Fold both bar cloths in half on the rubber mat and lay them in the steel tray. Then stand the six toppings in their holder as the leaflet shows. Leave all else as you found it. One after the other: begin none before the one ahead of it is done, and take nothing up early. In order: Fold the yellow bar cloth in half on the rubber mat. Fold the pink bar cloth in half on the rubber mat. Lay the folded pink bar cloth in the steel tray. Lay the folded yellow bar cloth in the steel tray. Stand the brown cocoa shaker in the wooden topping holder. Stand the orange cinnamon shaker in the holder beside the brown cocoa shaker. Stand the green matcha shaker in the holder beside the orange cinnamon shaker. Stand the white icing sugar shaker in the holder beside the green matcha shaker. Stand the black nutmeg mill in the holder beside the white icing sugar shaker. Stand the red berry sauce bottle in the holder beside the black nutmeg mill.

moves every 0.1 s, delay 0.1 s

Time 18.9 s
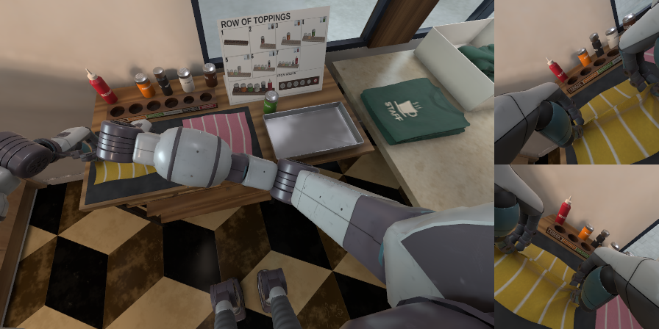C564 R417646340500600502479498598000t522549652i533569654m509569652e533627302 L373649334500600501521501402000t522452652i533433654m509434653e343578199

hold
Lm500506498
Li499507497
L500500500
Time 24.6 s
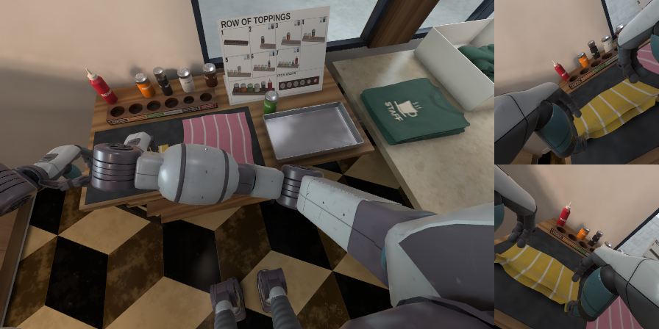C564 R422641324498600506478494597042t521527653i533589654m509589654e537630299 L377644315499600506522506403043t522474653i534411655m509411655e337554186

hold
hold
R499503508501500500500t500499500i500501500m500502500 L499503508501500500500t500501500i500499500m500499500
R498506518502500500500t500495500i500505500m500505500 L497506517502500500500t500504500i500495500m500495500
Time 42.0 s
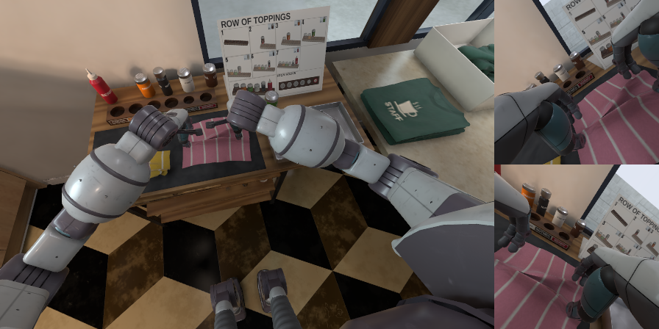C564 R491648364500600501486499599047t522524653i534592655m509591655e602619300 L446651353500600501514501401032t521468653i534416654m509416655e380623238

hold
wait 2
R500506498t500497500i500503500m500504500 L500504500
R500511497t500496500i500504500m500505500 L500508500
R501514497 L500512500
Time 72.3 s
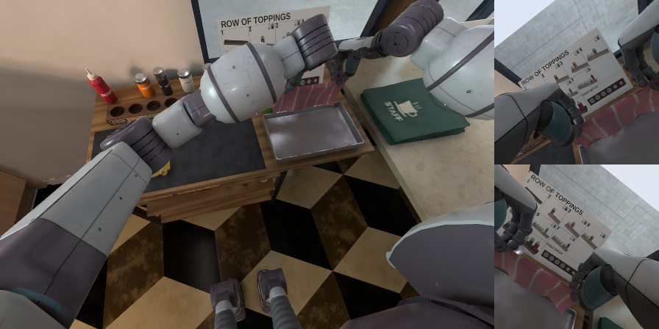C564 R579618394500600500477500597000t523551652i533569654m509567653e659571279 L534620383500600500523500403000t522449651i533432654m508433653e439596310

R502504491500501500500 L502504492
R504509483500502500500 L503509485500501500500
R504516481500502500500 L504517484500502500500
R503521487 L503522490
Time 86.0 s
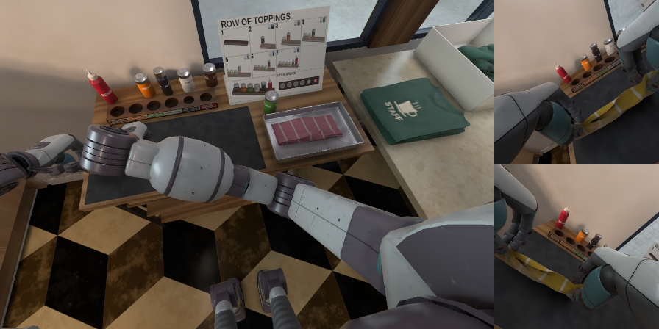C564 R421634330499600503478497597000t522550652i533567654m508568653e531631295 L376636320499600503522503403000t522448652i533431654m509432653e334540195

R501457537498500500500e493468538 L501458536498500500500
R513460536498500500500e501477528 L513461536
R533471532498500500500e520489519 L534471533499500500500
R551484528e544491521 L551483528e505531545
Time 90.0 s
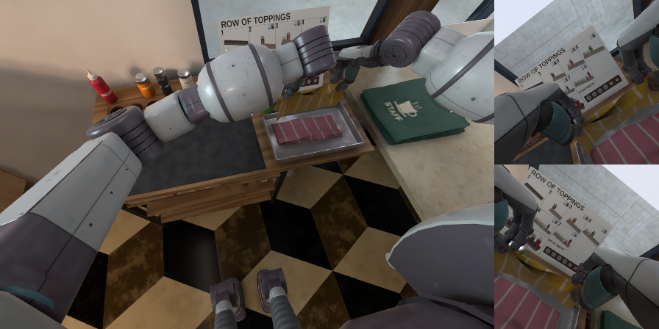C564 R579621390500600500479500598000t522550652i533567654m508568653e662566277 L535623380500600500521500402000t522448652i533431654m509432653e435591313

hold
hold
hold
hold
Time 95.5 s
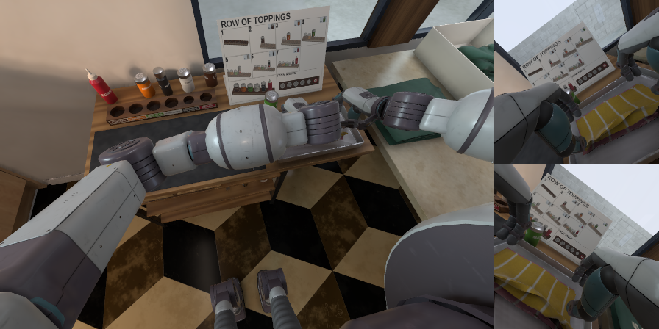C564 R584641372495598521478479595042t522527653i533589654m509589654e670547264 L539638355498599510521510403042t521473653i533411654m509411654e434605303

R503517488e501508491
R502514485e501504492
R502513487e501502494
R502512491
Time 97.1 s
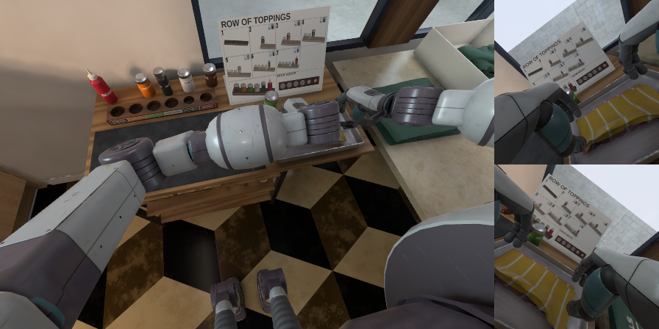C564 R585636367497599514478486597042t522527653i533589654m509589654e670530268 L539638355498599510522510403042t521473653i533411654m509411654e434605303

hold
hold
L498489501t500503500i500497500m500496500
L492479504t500507500i500494500m500493500
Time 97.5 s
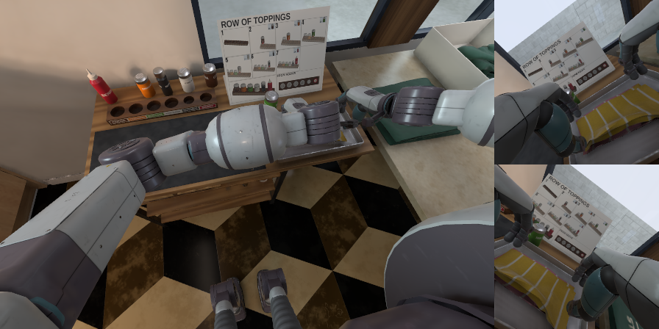C564 R585636367497599514478486597042t522527653i533589654m509589654e670530268 L539638355498599510521510403042t521473653i533410654m509411654e434605303

L477478512501500499500t500510500i500491500m500490500
L460486520502500498500i500492500e460489499
L447493527503500498500e448489493
L442497530503500497500e445490488
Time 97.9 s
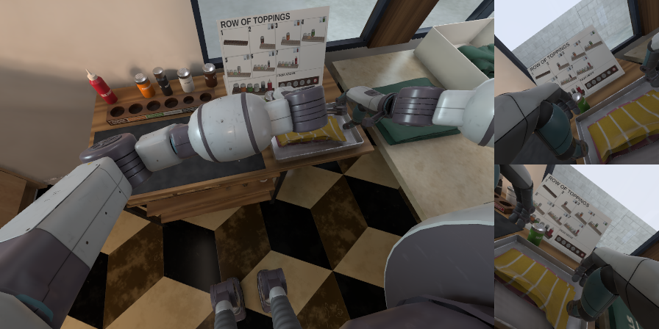C564 R585636366496599514478486597042t522527653i533589654m509589654e670530268 L528631361499599512522512403062t521483653i533401654m509401654e425602303

L441500530503500497500e445491483
L441500529503501497500e447490482
L441499529503501498500e450489480
L441500529503500498500e453489479
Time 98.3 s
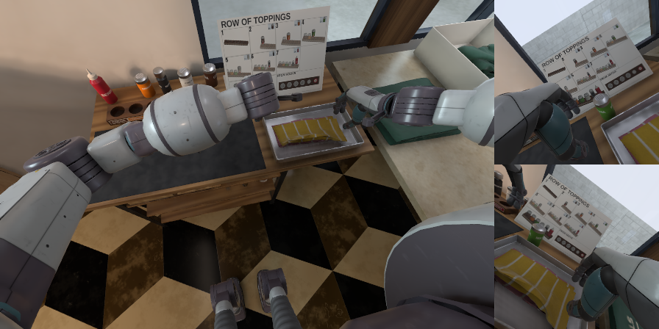C564 R585636366496599514478486597042t522527653i533589654m509589654e670530268 L505630373503599516521515403063t521484653i533400654m509400654e404598297

L442500530503500497500e457488478
L442501531503500497500e460488478
L445500535504500497500e467488482
L450500540504500497500e475489487
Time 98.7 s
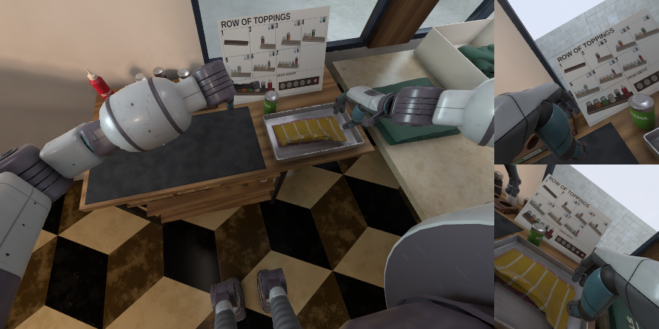C564 R585636367497599514478486597042t522527653i533589654m509589654e670530268 L481631385507598520522518404063t521484653i533400654m509400654e386593289

L459500548504501497500e487490496
L467499555504501497500e497490505
L477499560504500497500e508492513
L483500561504500497500e516493519
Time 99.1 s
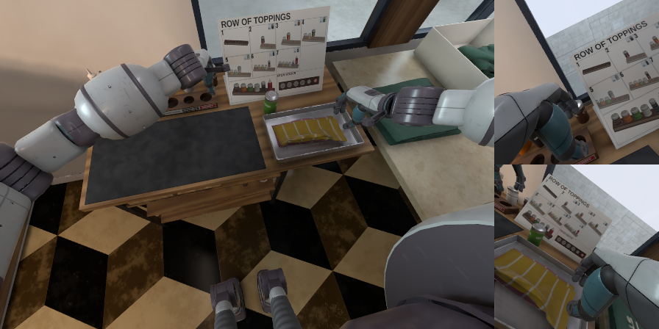C564 R585636367497599514478486597042t522527653i533589654m509589654e670530269 L467630403510597524521521405063t521484653i533400654m509400654e380588287

L487500560e520493521
L488499556503501498500e520493521
L491500544503500498500e518495517
L493500531503500499500e513497512
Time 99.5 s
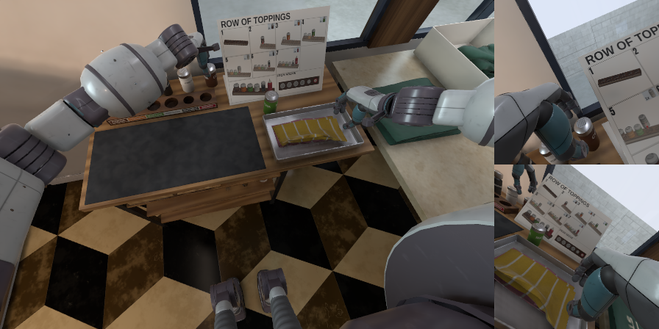C564 R585636366497599514478486597042t522527653i533589654m509589654e670530268 L460630429514595527521524405063t521484653i533400654m509400654e387584295

L498500516e508499506
Le504501502
hold
hold
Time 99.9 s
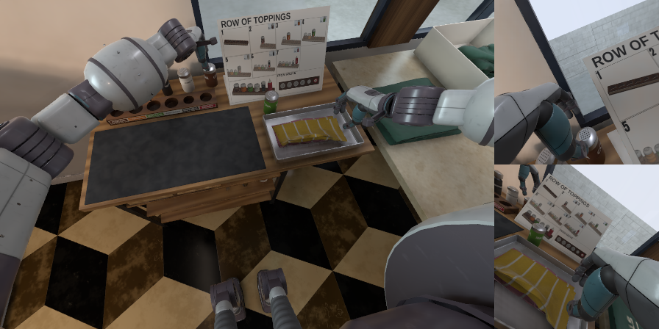C564 R585636366497599514478486597042t522527653i533589654m509589654e670530269 L458630435514595529521525406063t521484653i533400654m509400654e390583298

hold
hold
L504507501
L506515501
L506524501
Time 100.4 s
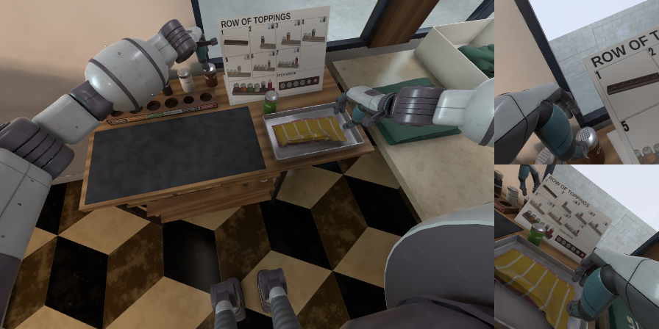C564 R585636366497599514478486597042t522527653i533589654m509589654e670530269 L459631435514595529522526406063t521484653i533400654m509400654e391584298

L503527501e506510498
L501525500e505509498
L499519500e503507497
L499510500
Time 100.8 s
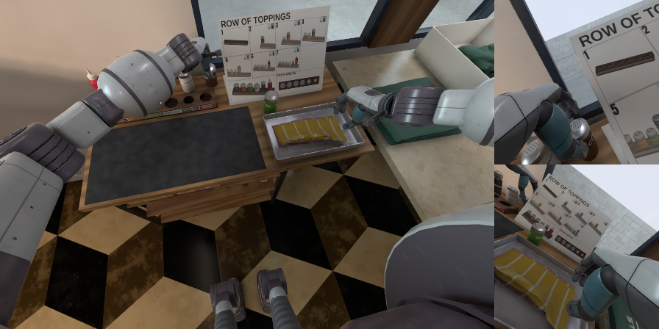C564 R585636366497599513478486597042t522527653i533589654m509589654e670529269 L460641435514595529521525406063t521484653i533400654m509400654e394588298

hold
hold
hold
Lt500494500i500503500m500503500
Lt500492500i500505500m500505500
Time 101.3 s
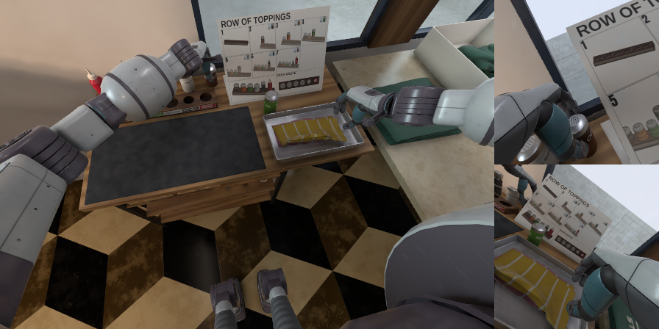C564 R585636366497599514478486597042t522527653i533589654m509589654e670529269 L460644435514595529521526406063t521484653i533400654m509400654e395589298

Lm500505500
Lt500501500i500505500m500505500
Li500505500m500505500
Li500499500m500505500
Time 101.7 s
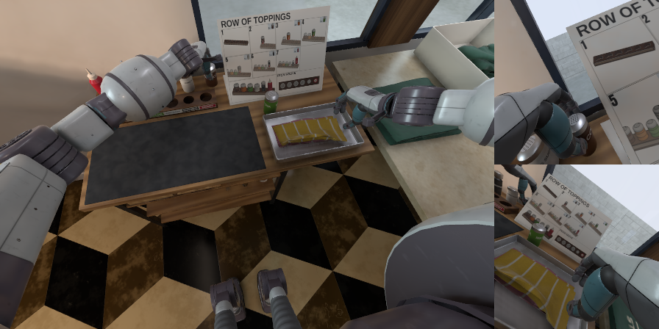C564 R585636366497599514478486597042t522527653i533589654m509589654e670529269 L460644435514595529521526406053t521478653i533404654m509406654e395589298

Lm500505500
Lt501493499i500503499m500501499
Lt501486498i500508499m500504498
Lt501481497i499510499m500507498
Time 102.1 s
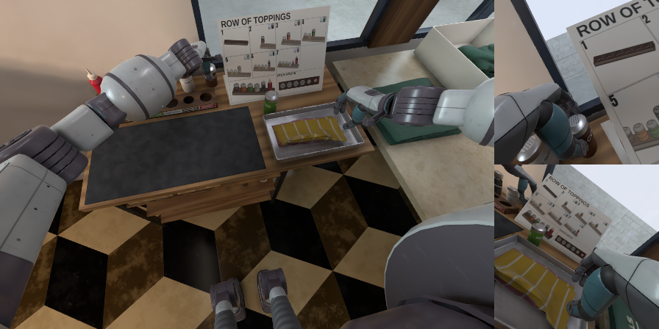C564 R585636366497599514478486597042t522527653i533589654m509589654e670529269 L460643435514595529521526406052t521480653i533405654m509409655e395589298

hold
Lt501483497i499509499m500509498
hold
Lt501482497
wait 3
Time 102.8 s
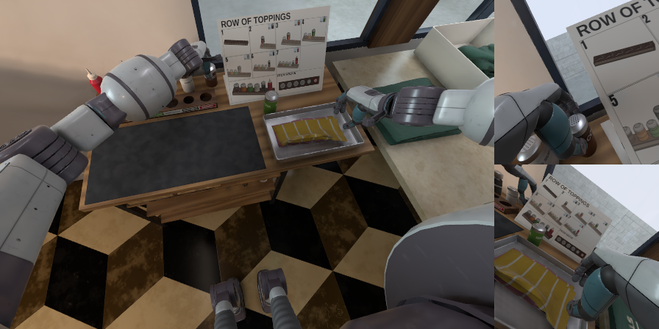C564 R585636366497599514478486597042t522527653i533589654m509589654e670529269 L460644435514595529521526406048t521478653i534408654m509410654e395589298

hold
L500494499
L500482497
L498471488
L495468471e473491485
L493476454e464496475
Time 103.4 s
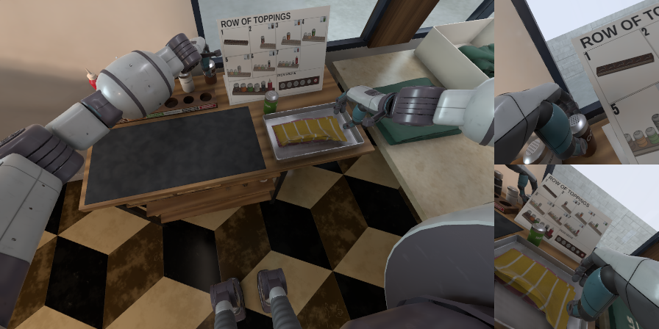C564 R585636366497599513478486597042t522527653i533589654m509589654e670529268 L460637433514595529522526406048t521478653i534408654m509410654e392587297

L491487445e462502467
L490499441e464506463
L489501441e465504461
L484501443e465501460
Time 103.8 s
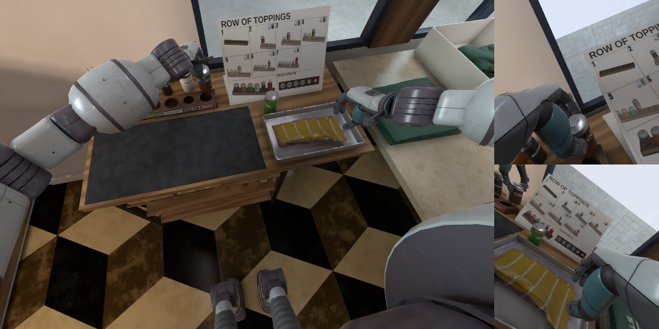C564 R585636366496599514478486597042t522527653i533589654m509589654e670529269 L457631413514594530522526406048t521478653i534408654m509410654e378588285

L475501447e464497457
L462500458e463490457
L450499471e464484459
L442501484e467480463
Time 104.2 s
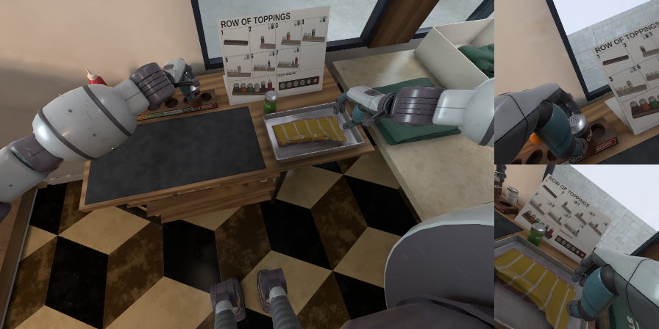C564 R585636367496599514478486597042t522527653i533589654m509589654e670530268 L449631394514594530522526406048t521478653i534408654m509410654e363587268

L440501493e471479468
L439500498e475478471
L439500499e478479473
L439498499e481479474
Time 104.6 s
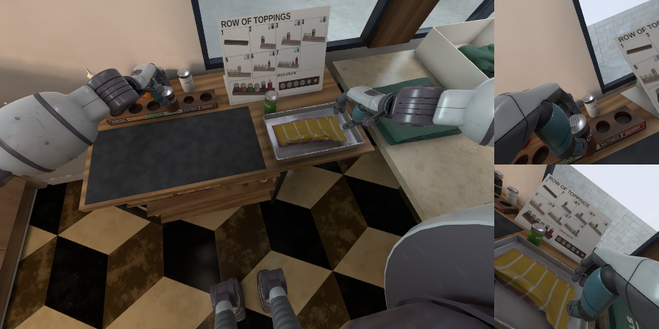C564 R585636366497599514478486597042t522527653i533589654m509589654e670529269 L424632388514595529521526406048t521478653i534408654m509410654e352579254

L439499499e483480476
L440498499e485480478
L440500499e486480480
L440499499e488481482
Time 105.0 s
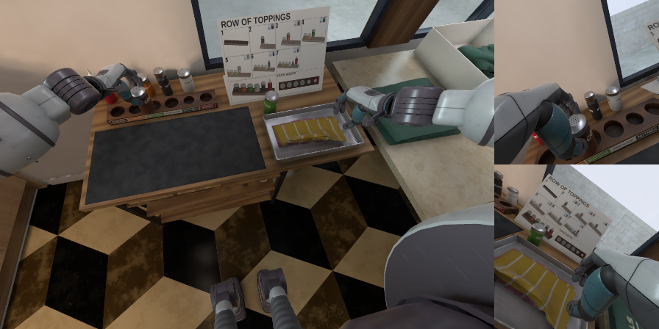C564 R585636367497599514478486597042t522527653i533589654m509589654e670530268 L399632388514595529521526406048t521478653i534408654m509410654e345571245

L441500499e490482485
L448499499e492485488
L459499499e494488492
L474500499
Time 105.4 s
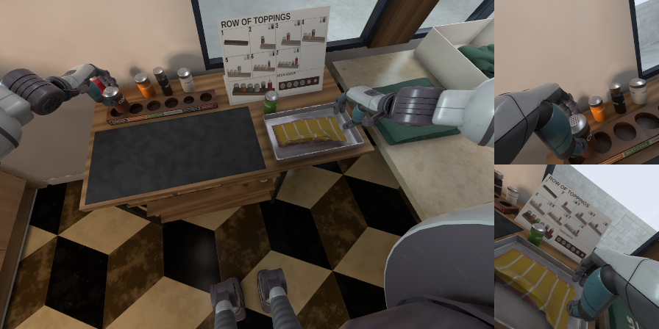C564 R585636367497599514478486597042t522527653i533589654m509589654e670530268 L376632388514595529521526406048t521478653i534408654m509410654e341564239

L488498500
Lt503482497
hold
hold
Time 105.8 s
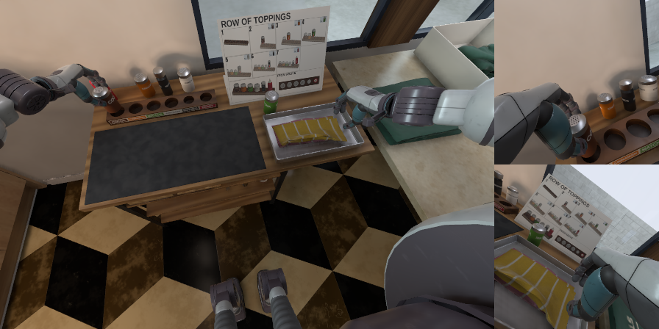C564 R585636366497599514478486597042t522527653i533589654m509589654e670529269 L369631387515595529521526406048t521478653i534408654m509410654e340562237

hold
L502502500
L503505500
L503509499
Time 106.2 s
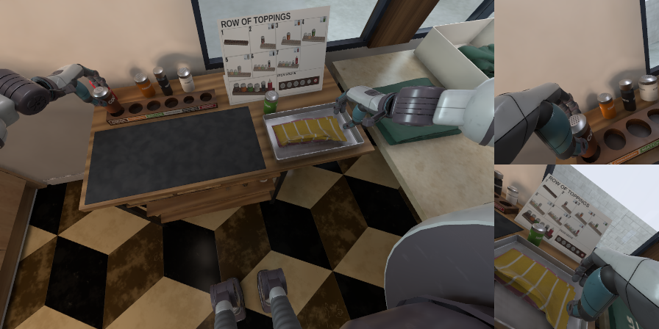C564 R585636366497599514478486597042t522527653i533589654m509589654e670529269 L369632387514595529522526406048t522478653i534408654m509410654e340562237

L501510499
L500510500
L500509500
L500506500
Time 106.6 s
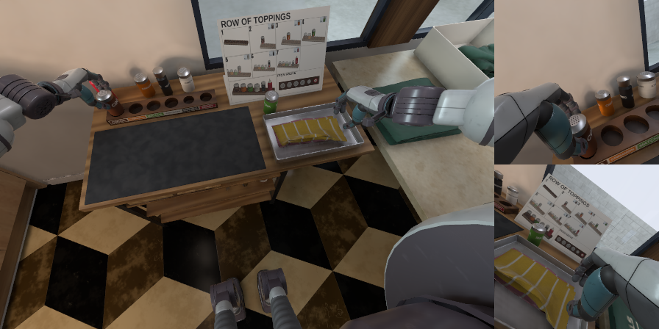C564 R585636366497599514478486597042t522527653i533589654m509589654e670529269 L370636387514595529522526406048t522478653i534408654m509410654e340564238

hold
Lt500482497
hold
hold
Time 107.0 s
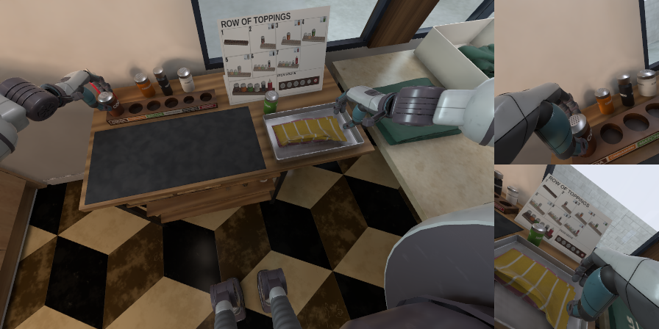C564 R585636366497599514478486597042t522527653i533589654m509589654e670529269 L370637387514595529522526406048t522478653i534408654m509410654e341565238

L500504500
L500509500
L500512500
L500510500
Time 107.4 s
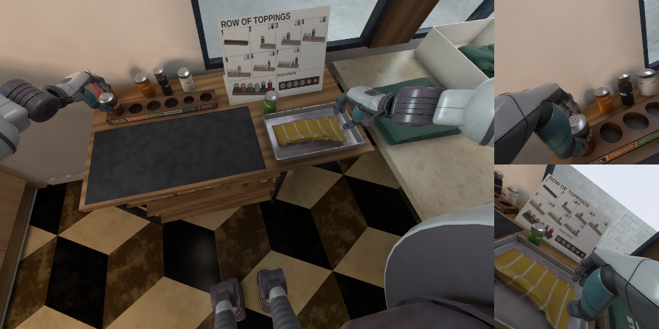C564 R585636366497599514478486597042t522527653i533589654m509589654e670529269 L370639387514595529522525406048t521478653i534408654m509410654e341566238

L500506500
hold
hold
Lt501486498i499506499m500506499
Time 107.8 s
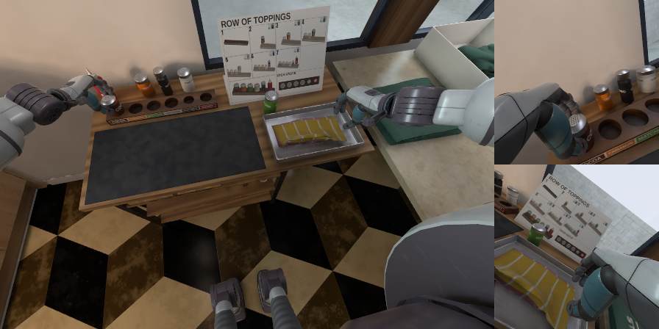C564 R585636366497599514478486597042t522527653i533589654m509589654e670529269 L370642387514595529521526406048t521478653i534408654m509410654e341567239

Lt500495500i500502500m500502500
Lt500501500i500499500m500500499
Lm500499500
Lt500501500i500499500
Lt500501500m500499500
Lt500503500i500497500m500497500
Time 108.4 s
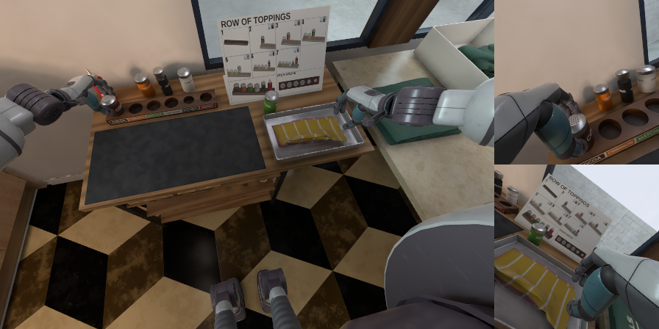C564 R585636366497599514478486597042t522527653i533589654m509589654e670529269 L370642387514595529522526406052t521480653i534406654m509408655e341567238

Lt500507500i500493500m500492500
Lt500505500m500492500
Lt500502500i500497500m500495500
Lm500499500
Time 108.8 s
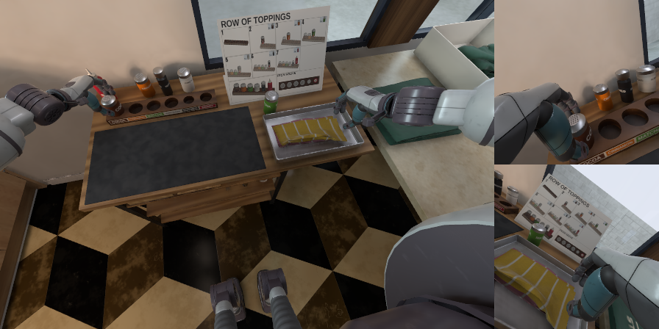C564 R585636366497599514478486597042t522527653i533589654m509589654e670529269 L370642387514595529522526406065t521485653i534400655m509400654e341567238

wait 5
L500498500
L500490500
L500479500
L502465502e495483499
L506459507500500501500e497483505
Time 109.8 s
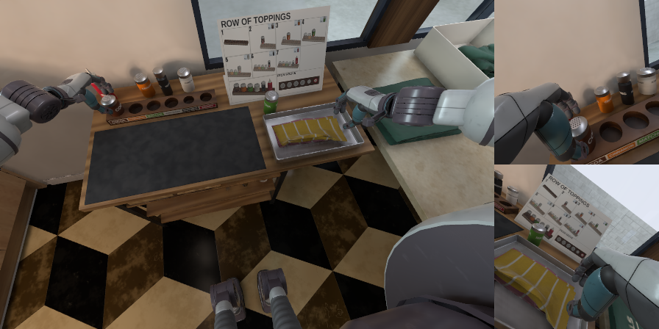C564 R585636366497599514478486597042t522527653i533589654m509589654e670529268 L370638387514595529522526406065t521485653i534400655m509400654e341566238

L516469524499499504500e505495523
L527488540498498507500e516510543
L535500551498498509500e524517556
L534500553498497509500e528515557
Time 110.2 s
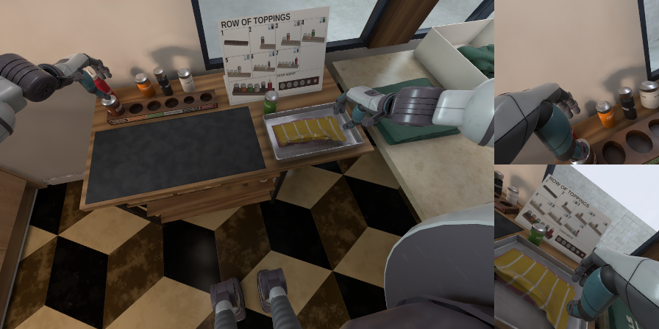C564 R585636367497599514478486597042t522527653i533589654m509589654e670530269 L375626396510595528522526406065t521485653i534400655m509400654e343564247

L532500548498497509500e530512554
L529501541499498508500e529509548
L520507528499499506500
L512515516500499504500
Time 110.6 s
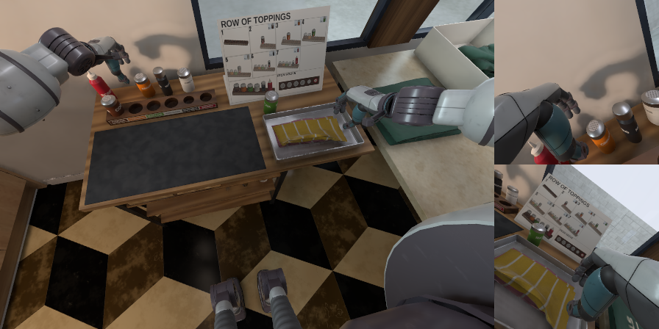C564 R585636366497599514478486597042t522527653i533589654m509589654e670530268 L387626414498597526522525406065t521485653i534400655m509400654e354568267

L504511507
L501506502
hold
hold
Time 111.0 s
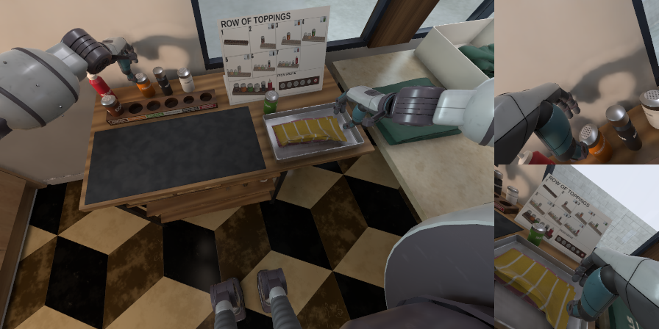C564 R585636366497599514478486597042t522527653i533589654m509589654e670529268 L390630419494597525522526406065t521485653i534400655m509400654e358570272

hold
hold
hold
hold
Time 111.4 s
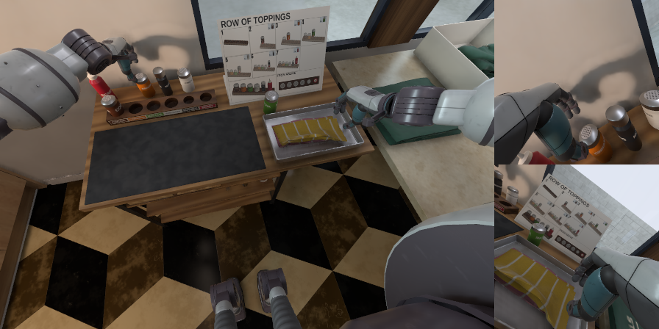C564 R585636366497599514478486597042t522527653i533589654m509589654e670529269 L390630419494597526521526406065t521485653i534400655m509400654e358571272

L503506502
L506514504
L506523503
L502527501
L500526500
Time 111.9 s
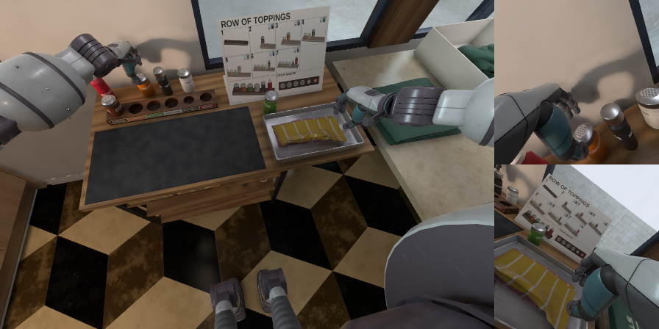C564 R585636366497599514478486597042t522527653i533589654m509589654e670530269 L392635420494597525521526406065t521485653i534400655m509400654e360573274

L500520500
L499511500
L500504500
hold
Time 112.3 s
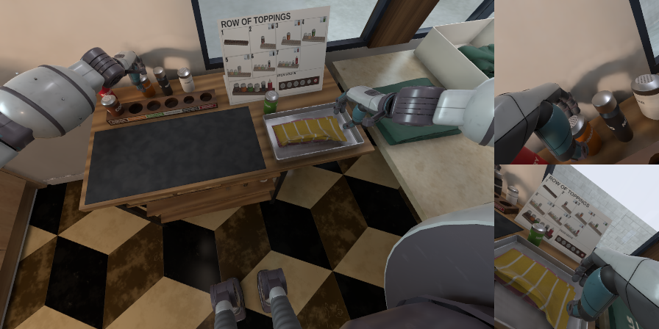C564 R585636366497599514478486597042t522527653i533589654m509589654e670529269 L392644420494597525521526406065t521485653i534400655m509400654e362578274

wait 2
Lt501496500i500504500m500504500
Lt501495500i500505500m500505500
Lt500495500i500505500m500505500
Lt500496500i500505500m500505500
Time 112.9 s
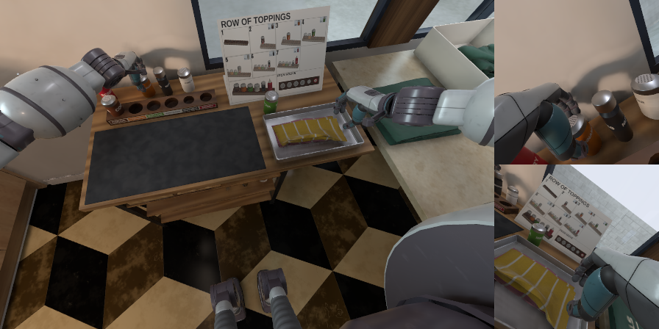C564 R585636366497599514478486597042t522527653i533589654m509589654e670529269 L392644420494597526521526406059t521482653i534403655m509403654e362578274

Lt500501500i500505500m500505500
Li500505500m500505500
Li499500500m500505500
Lt500499500i499500500m500501500
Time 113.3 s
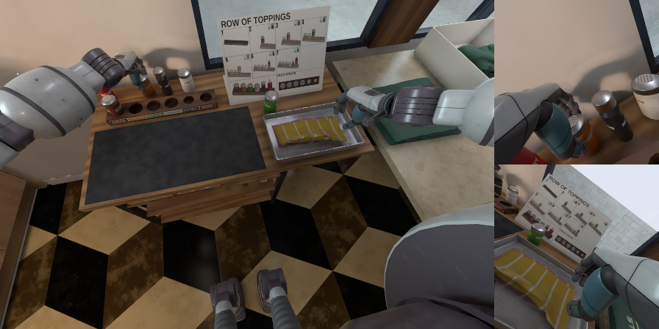C564 R585636366497599514478486597042t522527653i533589654m509589654e670529269 L392644420494597526521526406052t521481653i534409655m509409655e362578274

Lt500492499i500503499m500502499
Lt501485498i500507499m500505498
Lt501481497i500509498m499508497
Li499508499
Lt501482498i499509499m500509498
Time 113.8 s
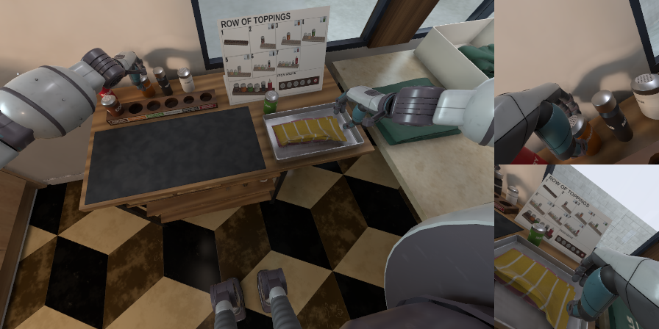C564 R585636366497599514478486597042t522527653i533589654m509589654e670529269 L392644420494597525521526406048t521479653i534410654m509410654e362578274

hold
hold
hold
hold
